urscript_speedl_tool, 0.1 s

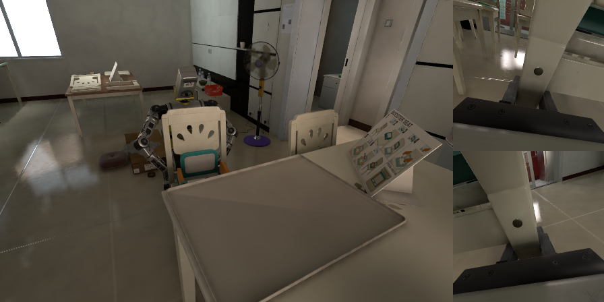R -333 968 1229, 30 23 -93, -95 0 -31, 34. L 3 966 1341, 29 24 -93, -95 0 -30, 35. Base. Camera 1335, 1 46 89, 100 -2 0

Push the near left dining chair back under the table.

speedl(in_tool([-0.001, 0.001, -0.003, 0.00, 0.00, 0.00]), a=5) # right
rq_move(255) # right
speedl(in_tool([0.000, 0.004, 0.004, 0.00, 0.00, 0.00]), a=5) # left
rq_move(198) # left
set_base([0.033, -0.004, 0.32])
